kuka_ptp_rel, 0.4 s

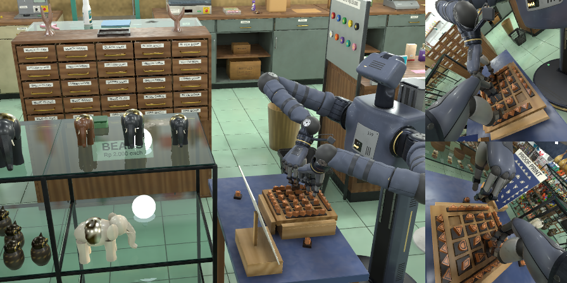R joints 114 31 -108 132 62 -65 86, 418 -22 910, 2 0 -100, 90 43 2, 4, tips 15 37 124, 24 59 126, 6 54 125, -10 43 56, -22 42 50. L joints 95 51 -85 107 123 -70 -48, 440 117 946, 0 -2 -100, 21 98 -3, 19, tips 15 -30 124, 23 -64 125, 6 -64 125, -10 -40 66, -21 -39 59. Torso joints 578. Camera 1412 1379 1828, -38 -83 -41, -91 42 0

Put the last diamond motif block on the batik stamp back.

R: PTP_REL {A1 -1.89, A2 -13.79, A3 3.36, A4 -7.29, A5 1.20, A6 2.62, A7 -2.60}
R: GRIP(0.0)
L: PTP_REL {A1 1.53, A2 7.43, A3 1.62, A4 -4.98, A5 3.52, A6 -8.65, A7 -7.40}
